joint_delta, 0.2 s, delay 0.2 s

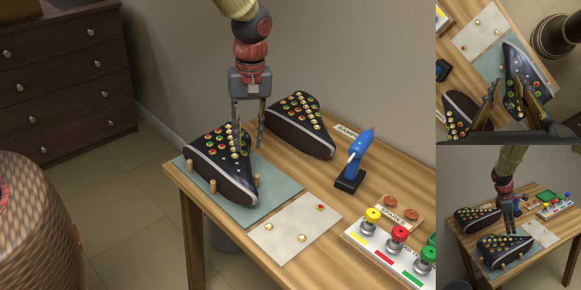R joints -3 33 15 94 -8 40 -56, 628 5 143, -3 -9 -100, -90 43 -1, 33. Torso joints 265. Camera 226 -577 694, 38 68 -63, 88 -48 0

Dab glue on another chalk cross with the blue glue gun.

R438605479368220605597539
